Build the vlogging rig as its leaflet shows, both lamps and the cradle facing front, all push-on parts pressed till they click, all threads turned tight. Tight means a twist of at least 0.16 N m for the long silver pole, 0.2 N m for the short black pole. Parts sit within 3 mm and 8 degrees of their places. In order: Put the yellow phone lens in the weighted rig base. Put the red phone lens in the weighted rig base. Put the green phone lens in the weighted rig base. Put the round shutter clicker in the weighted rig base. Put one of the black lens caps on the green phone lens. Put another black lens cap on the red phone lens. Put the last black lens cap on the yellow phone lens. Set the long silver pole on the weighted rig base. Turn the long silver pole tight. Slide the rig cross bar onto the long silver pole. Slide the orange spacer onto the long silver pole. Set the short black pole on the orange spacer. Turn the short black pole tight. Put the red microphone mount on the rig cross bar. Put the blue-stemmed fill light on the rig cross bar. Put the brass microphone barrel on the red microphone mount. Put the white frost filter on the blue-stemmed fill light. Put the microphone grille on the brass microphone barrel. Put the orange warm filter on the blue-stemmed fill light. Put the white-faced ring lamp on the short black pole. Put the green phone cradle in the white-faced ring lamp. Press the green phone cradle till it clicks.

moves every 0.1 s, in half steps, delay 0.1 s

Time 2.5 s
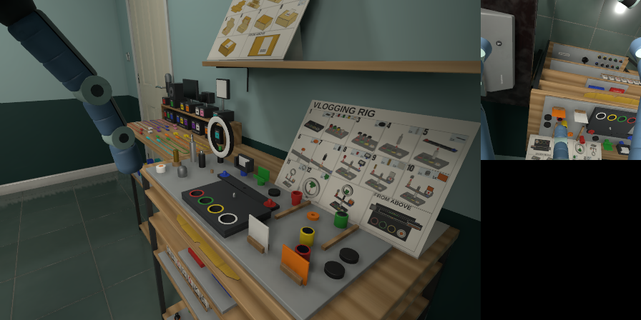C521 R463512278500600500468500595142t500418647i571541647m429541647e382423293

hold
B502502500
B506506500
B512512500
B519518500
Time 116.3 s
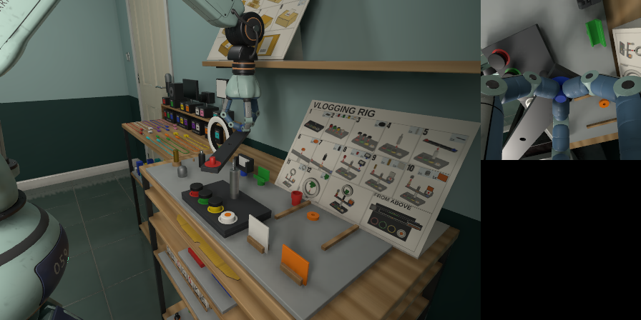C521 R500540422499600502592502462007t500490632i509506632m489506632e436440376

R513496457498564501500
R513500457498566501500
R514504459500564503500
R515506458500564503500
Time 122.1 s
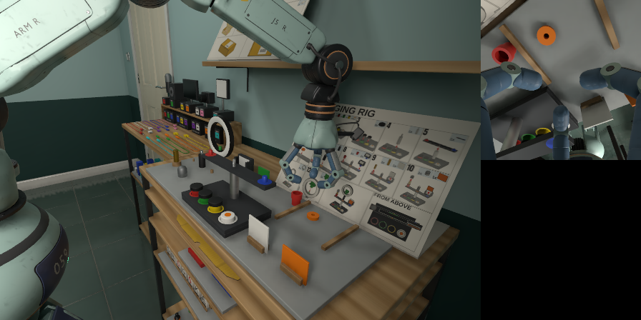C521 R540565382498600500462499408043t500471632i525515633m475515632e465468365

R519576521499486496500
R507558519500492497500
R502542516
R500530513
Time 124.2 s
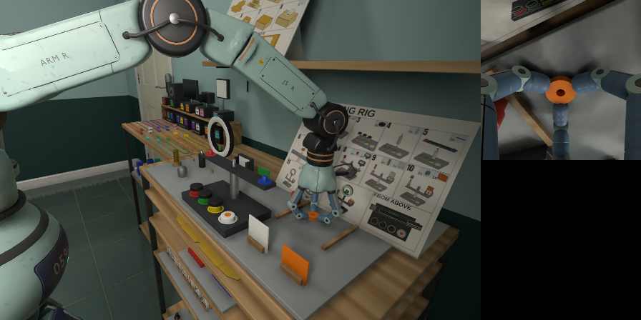C521 R543587388500600500471500404024t500479632i517510632m483510632e470481368

Ri483490488m516490488
Rt500511493i484491488
R500492497500498500500
R501474494500496500500
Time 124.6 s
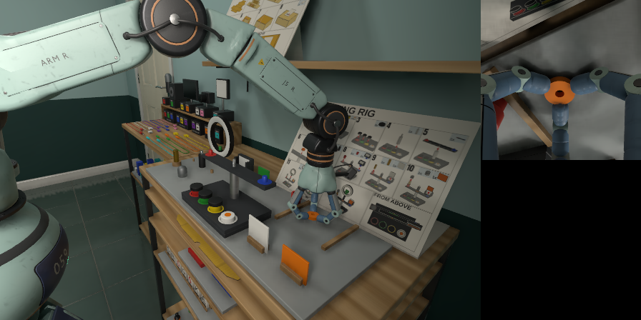C521 R543587387500600500472500404023t500480632i516510632m483509632e470481368

R500446490500492500500
R495418484500484500500
R480400487498472501500
R463390498498460501500
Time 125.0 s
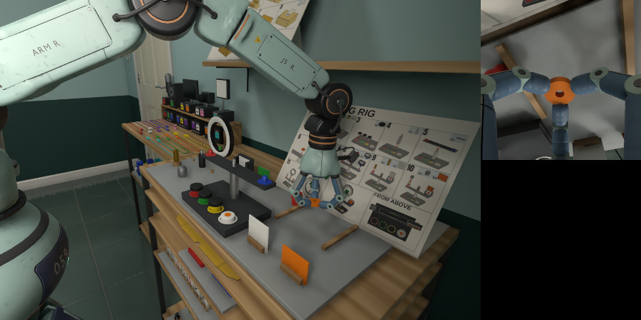C521 R542571385500600500484500401023t500480632i516510632m483509632e466469366

R443398514500448500500
R425414528500442500500
R412432540498438501500
R408452548500436503500
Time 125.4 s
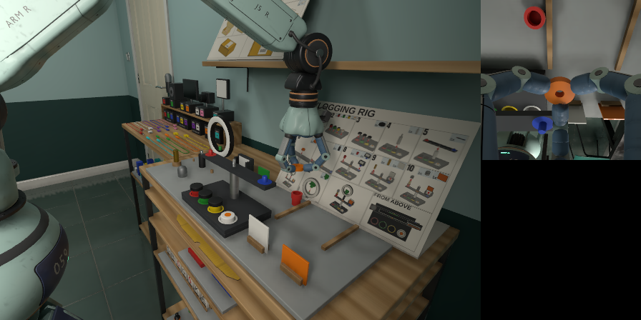C521 R526552390501600500526499404023t500480632i516510632m483509632e451450367

R405470553500434503500
R405484553500436503500
R408496548500438503500
R417508539500442500500
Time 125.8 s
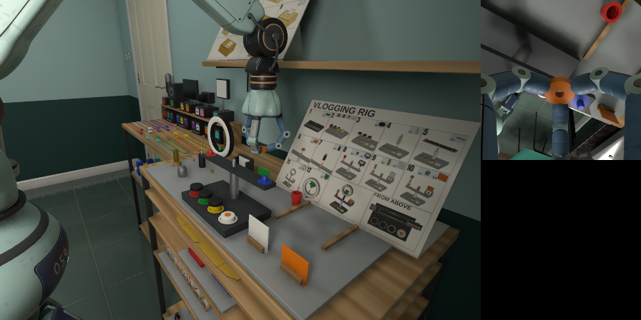C521 R506547401500600499569500427023t500480632i516510632m483509632e438439369

R432516527500450500500
R450520514500460503500
R471520502500472503500t500511494i485490488m517492489
R487516493501484502500
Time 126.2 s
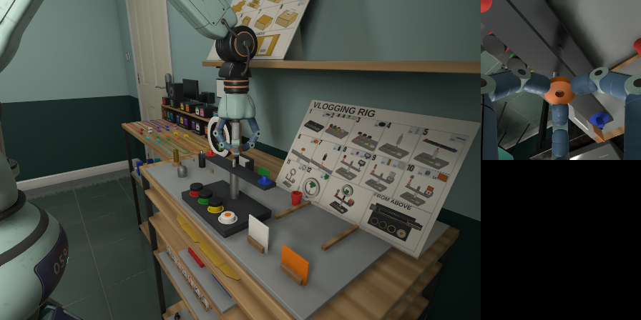C521 R494551404500600499588500452023t500480632i516510632m483509632e433436370

R495510491501492502500
R499504496500498500500
hold
hold
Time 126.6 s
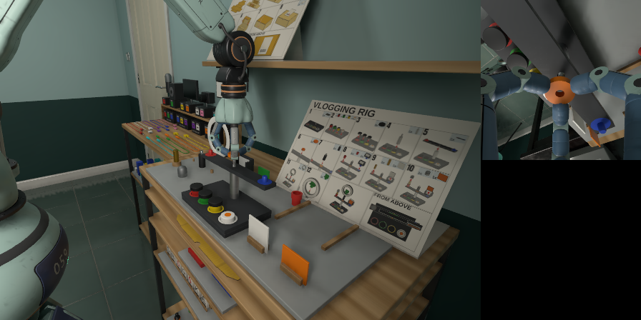C521 R493552403500600500589500455023t500480632i517510632m483510632e433436370

hold
R502502499
R502506499
R503510500
R503510500
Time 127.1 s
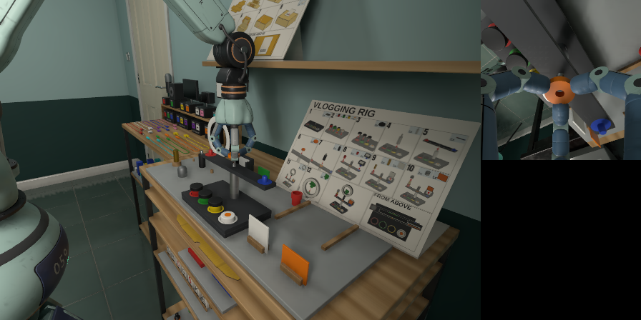C521 R494554403500600500589500455023t500480632i517510632m483510632e434437370

R502510499
R500510500
R500510500
R500510500
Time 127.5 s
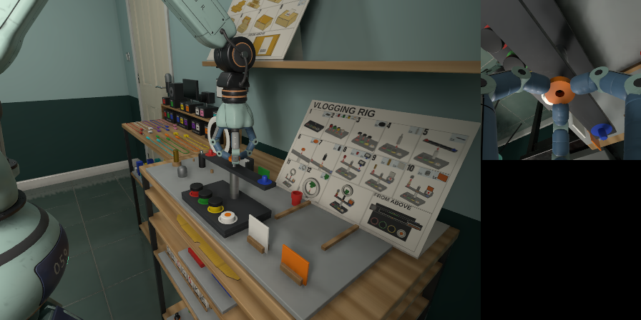C521 R494556403500600500589500455023t500480632i517510632m483510632e435438371

R500510500
R500510500
R500510500
R500510500
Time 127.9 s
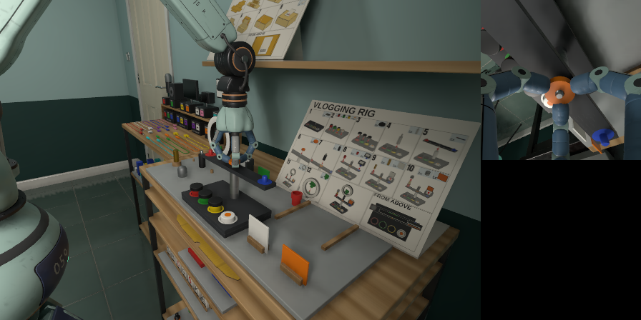C521 R494558403500600500589500455023t500480632i517510632m483510632e436439371

R500510500i484489488m516491488
R500510500
R500508500
R500500500
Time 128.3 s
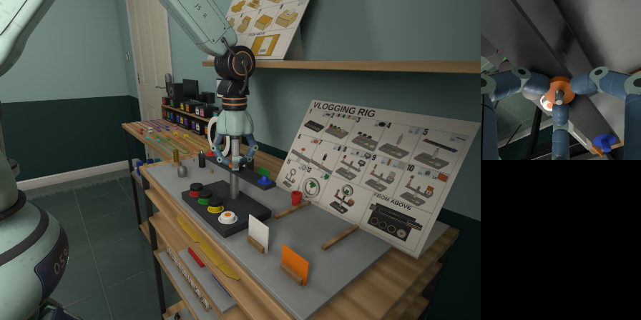C521 R494559403500600500589500455023t500480632i517509632m483510632e437439372

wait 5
Rt500509494i486491489m514492490
R499498498t500504498i494496496m506496496
Rt500499500i501500500m499500500
R500500500t500497500i502501500m498502500
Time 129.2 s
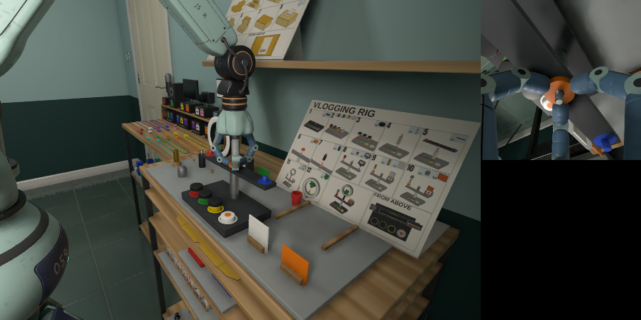C521 R494559403500600500589500455024t500479632i517509632m483509632e437439371

Rt500495500i504503500m496503500
Rt500492501i508505500m493505500
Rt500494500
Ri505503500
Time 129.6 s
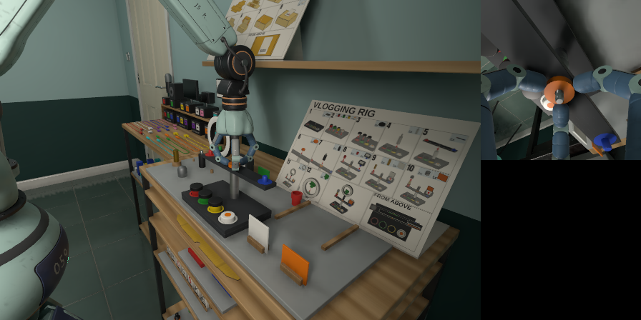C521 R494559403500600500589500455036t500473632i522513632m478513632e437439372

hold
R500496500m499500500
R498482501
R496466505500494500500
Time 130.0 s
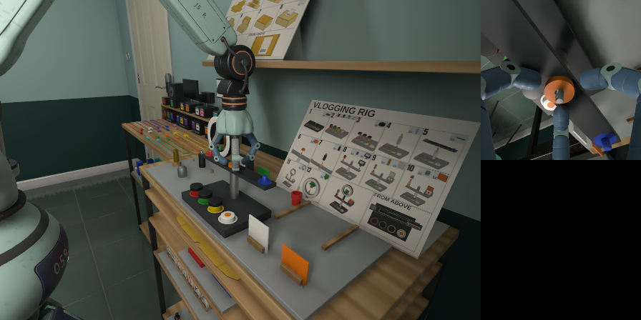C521 R494558403500600499589500455043t500470632i526515632m475515632e436438371

R490458523500472500500
R480460543500450500500t500501500
R471470560500440500500t500504499i495497498m505497498
R467478571500436500500t500502500i498499500m502499500
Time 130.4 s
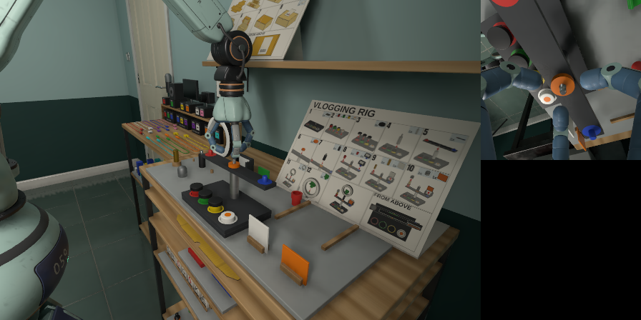C521 R491550410500600500598500479043t500471632i526515632m475515632e431436372

R465488575498436501500t500505498i494496497m506496497
R463496579498438501500t500499501i501500501m499500501
R461498583501436502500t500504499i495497498m505497498
R459500585501438502500t500498502i502502502m498502502
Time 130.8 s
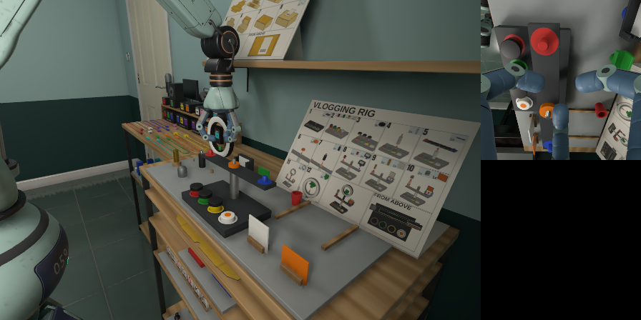C521 R483548427500600499596500528035t500474631i522512631m478512631e429437379

R459502585500438500500t500499501
R457504589500438500500i503502502m497502502
R455508593501438502500
R455510595501438502500
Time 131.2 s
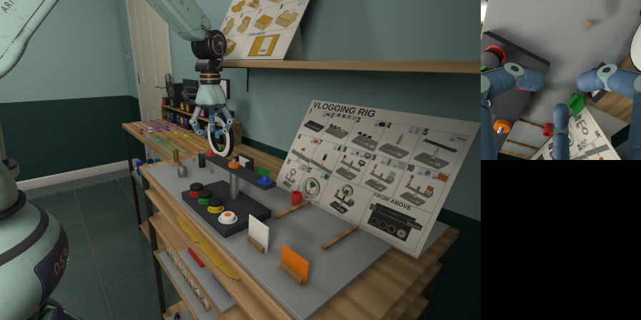C521 R474548446500600499572501569037t500473633i523513632m477513632e427441389

R457508589500444500500
R464508578502456499500
R472508559503472500500
R481506540501484502500
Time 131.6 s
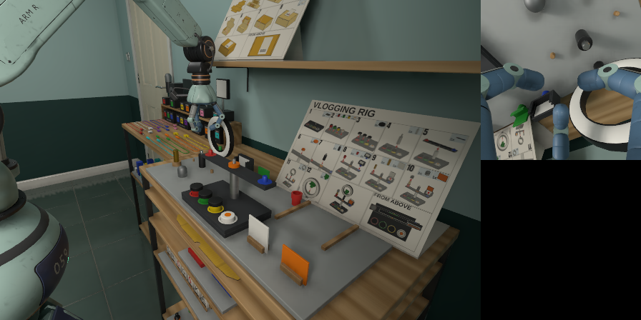C521 R465550464501600499541501591038t500473633i523514633m477513633e426447399

R488504527
R492502519
hold
R498500501
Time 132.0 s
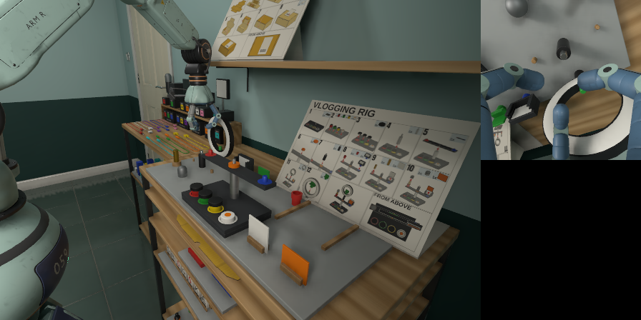C521 R462551470500600499537501593038t500473633i523514633m477513633e425449402

hold
hold
R500520500
R500542503501500502500
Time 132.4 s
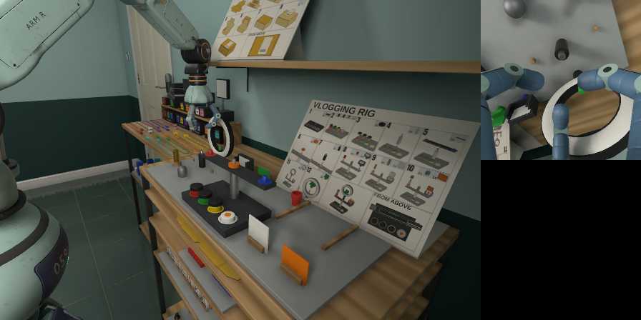C521 R462552470500600499537501593038t500473633i523514633m477513633e426450402

R500564503
R501576502
R502582499
R502576499
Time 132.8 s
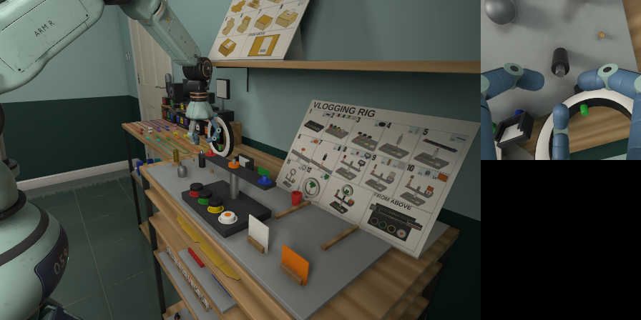C521 R462568470499600499537501593038t500473633i523514633m477513633e429457407

R500560500
R498544501t500506500i496497500m504497500
R500532500
R500522500t500506500i496497500m504497500
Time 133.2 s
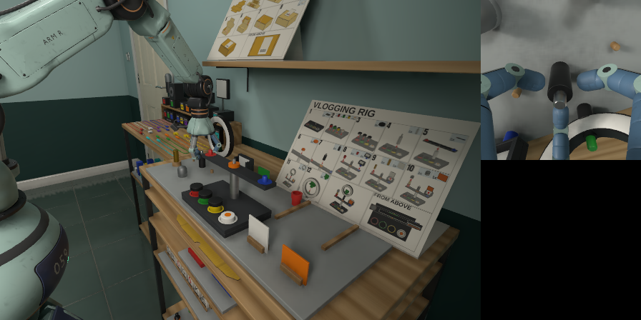C521 R462579470499600499537501593031t500477633i521512633m479512633e431462410

R500510500i495498500m505498500
Rt500503500i495498500m505498500
Ri495498500m505498500
Rt500503500i498499500m502499500
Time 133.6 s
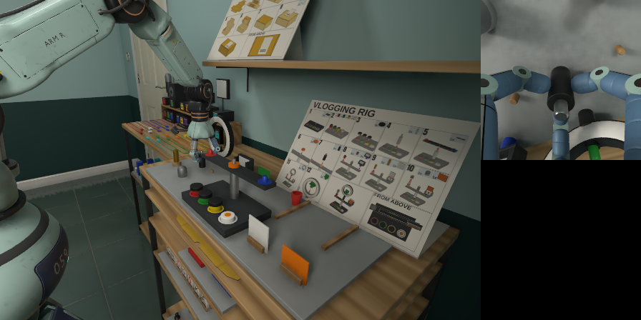C521 R462580470499600500537501593022t500481633i516510633m484510633e431463411

Rt500501499i497498498m503498498
Rt500505496i492495494m508495494
Rt500508494i487492490m513492490
Rt500509494
R500496500t500508495
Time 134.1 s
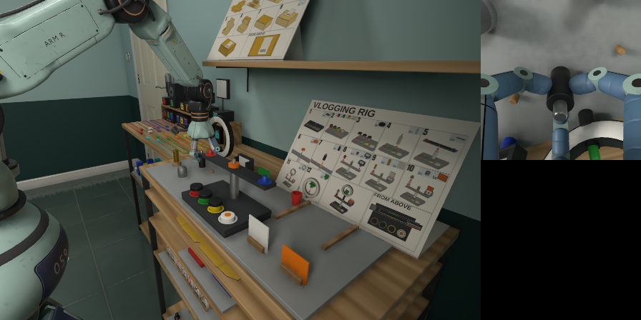C521 R462580470499600500537501593020t500482632i515508632m485509632e431463411

R500478500
R500454500
R500424500
R500400500500498500500
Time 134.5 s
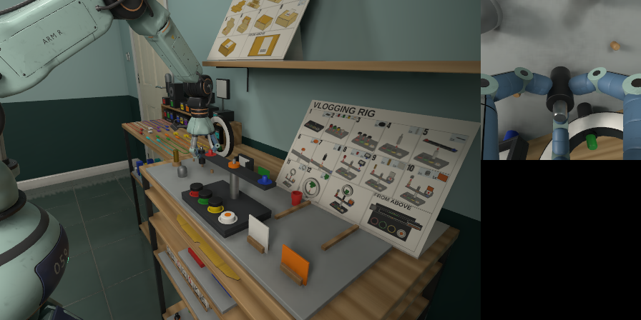C521 R462574470499600500537501593020t500482632i515509632m485509632e429458408

R502380499500492500500
R505378491500482500500
R518396471498462501500
R530422451498444501500
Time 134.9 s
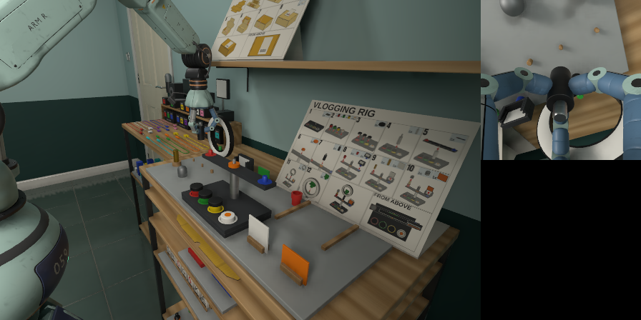C521 R463548469500600500527500596020t500482632i515509632m485509632e425447399

R538446435500434500500
R541464425499432498500
R542478417497432500500
R542488417497434500500
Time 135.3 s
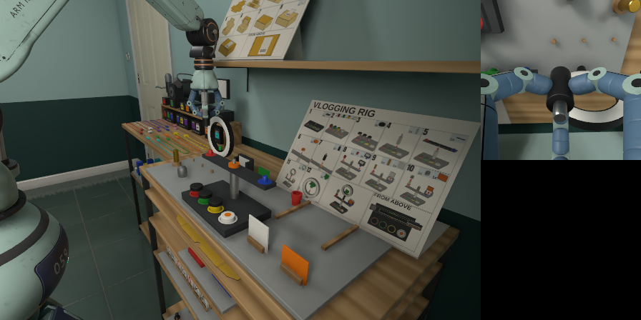C521 R472537454500600500478500598020t500482632i515509632m485509632e425439388

R544494413499432498500
R544498413499432498500
R541502413497432500500
R541506413498432501500
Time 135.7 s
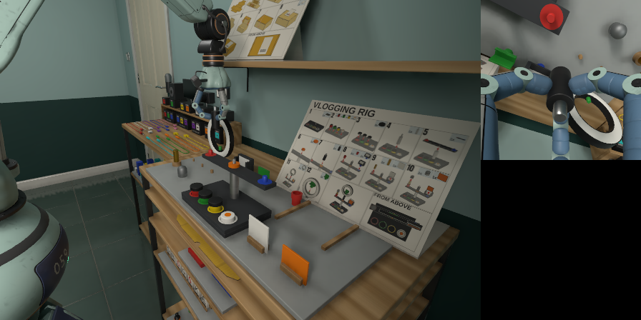C521 R481536435500600500433500575020t500482632i515509632m485509632e426435378

R541512413500432500500
R538516415499432498500
R536518419499432498500
R531520426499434498500
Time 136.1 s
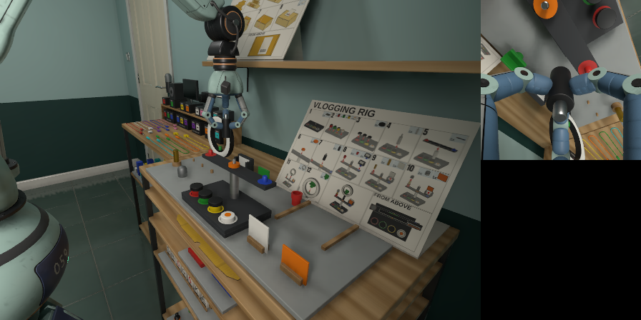C521 R490539416500600500405500532020t500482632i515509632m485509632e428434371

R523522442499444498500
R514520459499454498500
R504518476499468498500
R498514491499482498500
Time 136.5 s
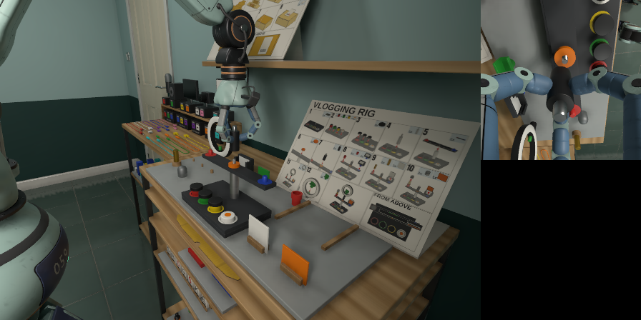C521 R494544404500600500400500493020t500482632i515509632m485509632e430434368

R498510497498490501500
R499506498498494501500
hold
hold
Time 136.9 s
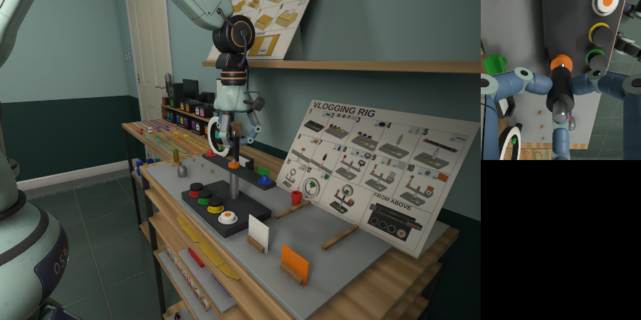C521 R494546403500600500401500486020t500482632i515509632m485509632e430434368

hold
R500502500
R500506500503500500500
R499510498
R499510498
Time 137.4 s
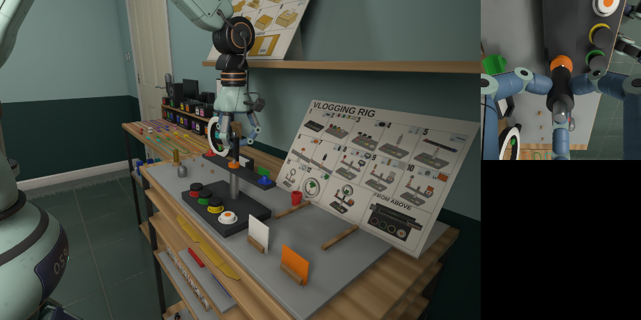C521 R494546403500600501401500486020t500482632i515509632m485509632e431434368

R500510500501500502500
R501512502
R501512502
R500510500
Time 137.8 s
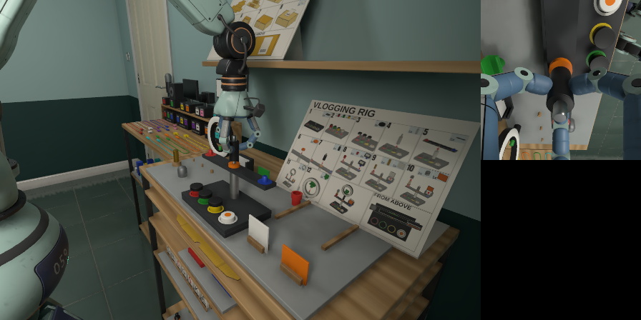C521 R494549403499600501401499486020t500482632i515509632m485509632e432435369

R500510500
R500500500
hold
hold
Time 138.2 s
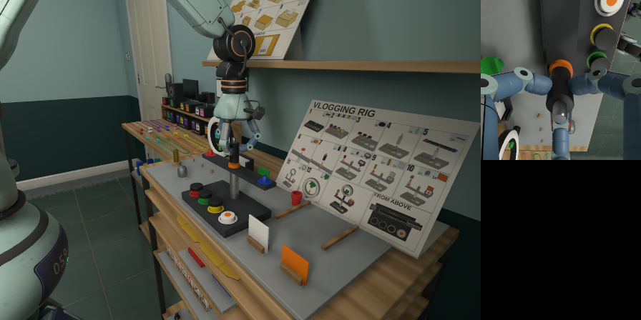C521 R494550403499600501401499486020t500482631i515508631m485508632e432435369

hold
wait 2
R500500500500546500500
R500500500500590500500
R500500500501606502500i488494493
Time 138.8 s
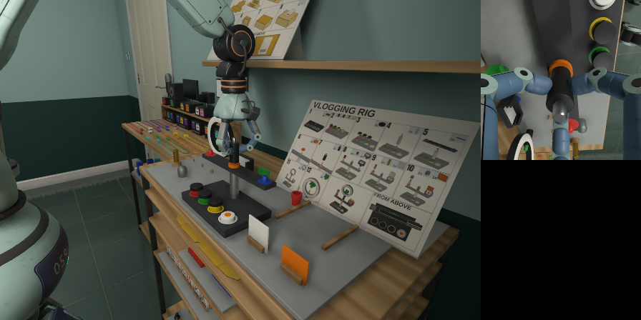C521 R494550403500600501402500519020t500482632i515508631m485508632e432435369

R500500500500606503500
R500500500500608503500
R500500500498610501500
R500500500500608500500
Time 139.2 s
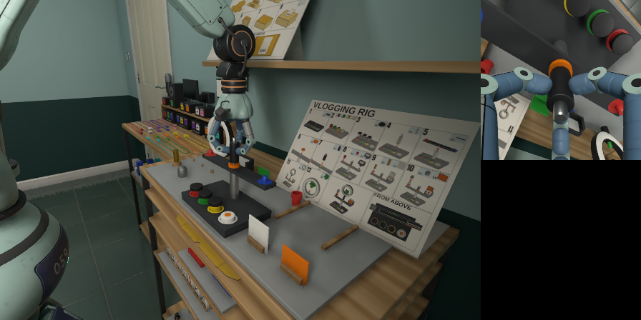C521 R494550403500600501446499584020t500482631i515508632m485509632e432435369

R500500500501608502500
R500500500501606502500
R500500500500608503500
R499500498500610503500
